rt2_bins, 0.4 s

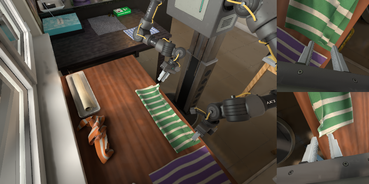R 274 29 865, 57 -1 -82, 81 -17 56, 25. L 356 451 862, 19 -4 -98, -97 -18 -18, 40. Camera 783 602 1606, -32 -57 -76, -86 51 -1

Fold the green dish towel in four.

0 129 129 121 114 134 147 196 133 128 120 136 142 96 162
